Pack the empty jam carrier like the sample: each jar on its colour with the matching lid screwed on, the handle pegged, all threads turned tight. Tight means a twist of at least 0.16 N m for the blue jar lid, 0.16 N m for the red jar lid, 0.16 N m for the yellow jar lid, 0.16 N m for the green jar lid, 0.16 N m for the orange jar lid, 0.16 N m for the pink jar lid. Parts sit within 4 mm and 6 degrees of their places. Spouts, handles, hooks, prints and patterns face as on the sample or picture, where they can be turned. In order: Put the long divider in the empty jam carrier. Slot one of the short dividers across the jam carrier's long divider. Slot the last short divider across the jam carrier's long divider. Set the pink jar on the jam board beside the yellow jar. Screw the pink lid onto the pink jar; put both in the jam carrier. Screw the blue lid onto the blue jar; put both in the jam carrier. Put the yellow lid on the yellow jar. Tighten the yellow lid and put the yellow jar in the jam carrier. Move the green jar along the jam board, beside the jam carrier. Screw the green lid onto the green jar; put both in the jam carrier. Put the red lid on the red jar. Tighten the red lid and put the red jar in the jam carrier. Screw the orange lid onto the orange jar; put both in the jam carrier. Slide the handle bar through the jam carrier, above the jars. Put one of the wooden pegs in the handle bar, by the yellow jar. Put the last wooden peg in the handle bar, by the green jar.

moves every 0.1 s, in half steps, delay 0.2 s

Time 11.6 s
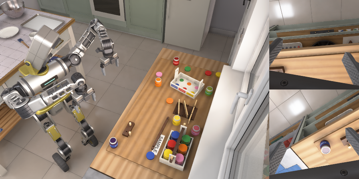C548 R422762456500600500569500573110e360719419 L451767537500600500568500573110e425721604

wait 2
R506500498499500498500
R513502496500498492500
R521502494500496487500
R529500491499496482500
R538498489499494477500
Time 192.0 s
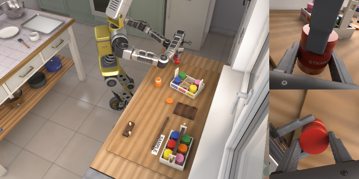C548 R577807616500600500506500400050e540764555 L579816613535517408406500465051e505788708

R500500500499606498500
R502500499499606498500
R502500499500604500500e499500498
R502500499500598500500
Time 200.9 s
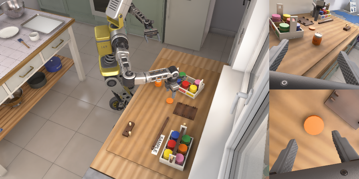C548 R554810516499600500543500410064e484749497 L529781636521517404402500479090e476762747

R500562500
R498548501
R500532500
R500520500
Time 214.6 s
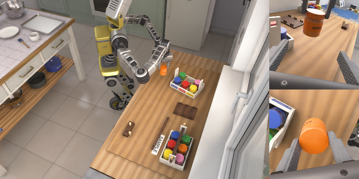C548 R546786563500600500400500496050e505750505 L541794594505518402400500494090e511776711

R611480488499504498500e549482540 L469460614500486500500
R617496486499504498500e548480542 L468472610500490500500
R619508485499504498500 L471484598500494500500e406490570
R617518486499504498500 L474494581e417500550
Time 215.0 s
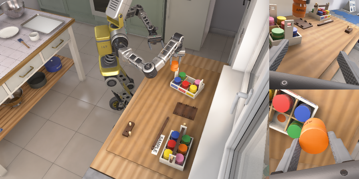C548 R567776561499600500400499499050e517746513 L535783619519518403402500481090e497764734

R605528487499504498500 L482496558e438504531
R581538491 L486500538e460502518
R552540493497502497500 L492502521
R527532494
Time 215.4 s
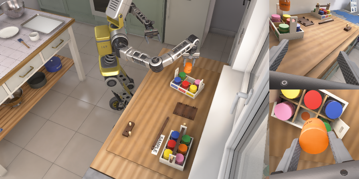C548 R590780558499600501400499502050e528745525 L530781635521518404402500479090e479762746

R510522497499502498500
hold
hold
R500500500
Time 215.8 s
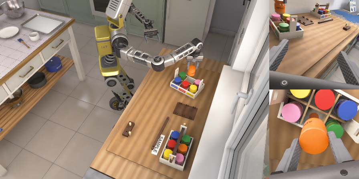C548 R595786558500600500400500503050e531747529 L529781636520518404402500479090e476762747

hold
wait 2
R500518500
R500542500499498498500
R500564500
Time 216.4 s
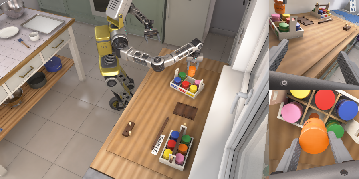C548 R595787558500600500400500503050e531747529 L529781636520518404402500479090e476763747

R501574502
R500572500
R500562500
R500548500
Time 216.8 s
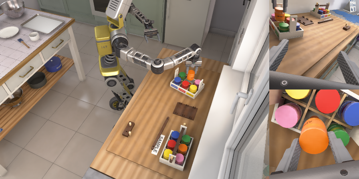C548 R596800558501600499400501503050e530752528 L529781636520518404402500479090e476763747

R498536501
R498522501
R500514500
hold
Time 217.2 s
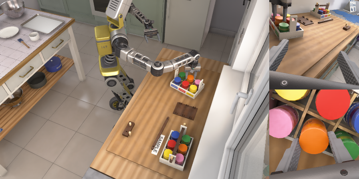C548 R596811558501600499400501502050e530757527 L529781636520518404402500479090e476763747

hold
hold
R500502500500500500510
R500502500500500500508
hold
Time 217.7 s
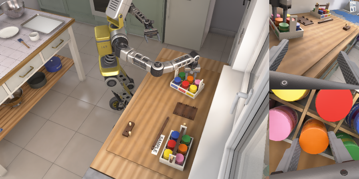C548 R596813558501600499400501502050e530757528 L529781636520518404402500479090e476763747

hold
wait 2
R500482500
R497460497500502500500
R490434482502506499500
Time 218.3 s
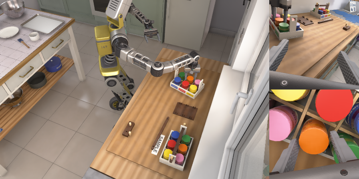C548 R596813558501600499400501502058e530757528 L529781636520518404402500479090e476763747

R478420461500508500503
R461430432500510500500
R448452409500512500500
R439472395501512502500
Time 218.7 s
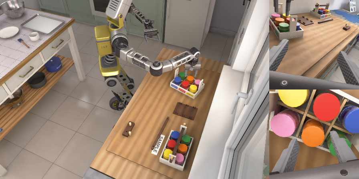C548 R594802555501600500400501505058e527753524 L529781636520518404402500479090e476763747

R439484393501512502500
R438494391500512500500
R438498391500512500500
R436500392501512502500
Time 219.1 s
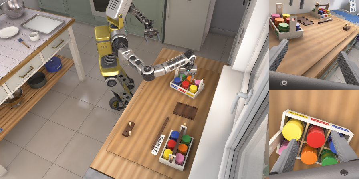C548 R581793532501600500401501515061e513750510 L529781636520518404402500479090e476763747

R436500392501512502500
R438500391500512500500
R438500391500512500500
R438500391499512502500
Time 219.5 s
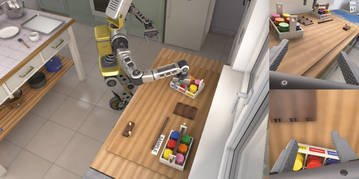C548 R567792508501600500403501524061e495749500 L529781636520518404402500479090e476763747

R438500391499514502500
R438500391500514500500
R438500391500512500500
R438500391498512501500
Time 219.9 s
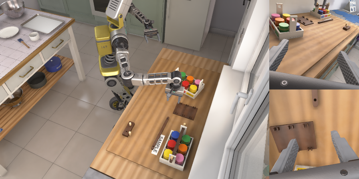C548 R555792487500600500405500532061e483748497 L529781636520518404402500479090e476763747

R439500395498512501500e491502497
R448500409500510500500e501506498
R457500425500508500500
R472500448498506501500
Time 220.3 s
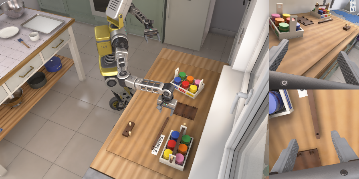C548 R539792460500600500409500542061e477747496 L529781636520518404402500479090e476763747

R483500470
R494500485498502501500
R499500496
hold
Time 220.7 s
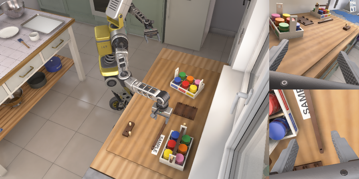C548 R532792448500600500411500546061e479747496 L529781636520518404402500479090e476763747

hold
R499526496500500500473
R497556490501498502500
R497582489
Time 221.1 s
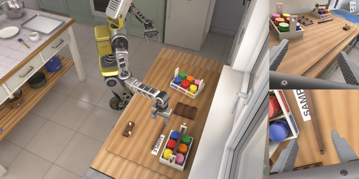C548 R532792447500600500412500547061e480747496 L529781636520518404402500479090e476763747

R500598492
R498596494
R499586498
R498568501
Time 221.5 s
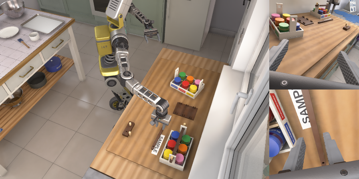C548 R531806445499600500411499546034e481748497 L529781636520518404402500479090e476763747

R500552500
R500536500
R500522500
R500510500
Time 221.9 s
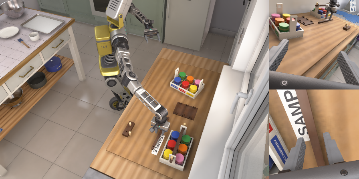C548 R531825445499600500411499546034e486751497 L529781636520518404402500479090e476762747

hold
hold
R500498500500500500466
hold
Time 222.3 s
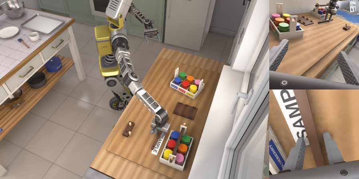C548 R531828445499600500411499546034e487752498 L529781636520518404402500479090e476762747

hold
R500500500
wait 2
R500482500
R500458500500494500500
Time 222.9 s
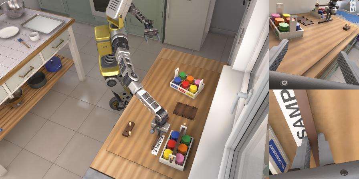C548 R531828445500600500411500546015e487752498 L529781636520518404402500479090e476763747

R501432504499472498500
R500414508500448500500
R501402523500428500500
R503402539502418499500e456492492
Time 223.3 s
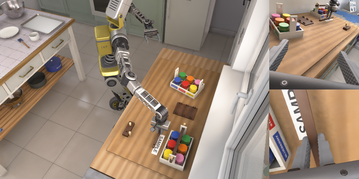C548 R531822445500600500409500542015e483749497 L529781636520518404402500479090e476763747

R505410557502414499500e457498496
R508424577500414500500e458496498
R507444592501414502500e460496499
R508462602502414501500e468500499
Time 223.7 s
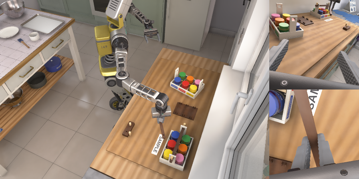C548 R532801451500600500401500488015e473747496 L529781636520518404402500479090e476763747

R510478610502414501500
R510490612502414501500
R509496614502412501500
R509500614502412501500
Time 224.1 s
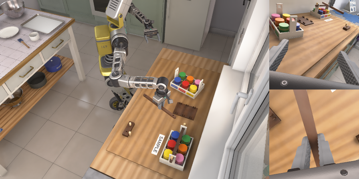C548 R534789475500600499434499425015e466747496 L529781636520518404402500479090e476762747

R509502614502414501500
R510502616504414501500e518508499
R510502616502414501500
R509502614502414501500
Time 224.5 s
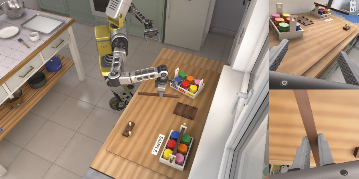C548 R535788496500600499486499401015e465746496 L529781636520518404402500479090e476762747

R508502612502414501500
R508502612502414501500
R510500612502414499500
R510500612502414499500
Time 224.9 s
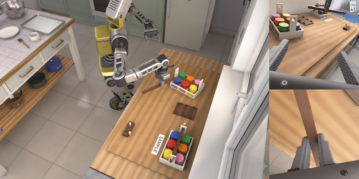C548 R538788523500600500557500418015e473747496 L529781636520518404402500479090e476763747

R508500610501416502500
R508500610501416502500
R510500610502416499500e594502537
R509500608502418499500e593498545 Le500500500
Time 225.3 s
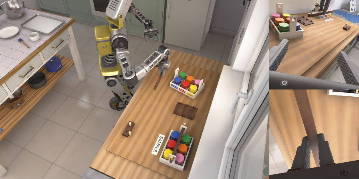C548 R540788548500600500595500469015e490748498 L529781636520518404402500479090e476763747

R508500596502428499500
R506500577500440500500
R503500553500458500500
R501500533502474499500
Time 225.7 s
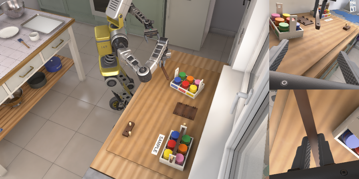C548 R542788571500600500595500530015e510749508 L529781636520518404402500479090e476763747

R502500514502488499500
R501500504
hold
hold
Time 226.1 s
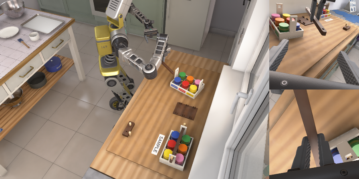C548 R542788579500600500586500551015e517749513 L529781636520518404402500479090e476762747

R493500519500498500500
R485500540500492500500
R478506559500476500500
R476514566500460500500
R484530551500456500500
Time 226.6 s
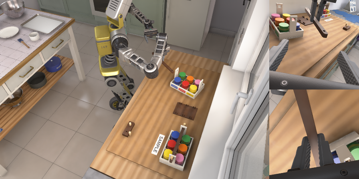C548 R541788584500600500585500553015e520749516 L529781636520518404402500479090e476763747

R492542528502464499500
R500544508502480499500
R506538498
R508524493
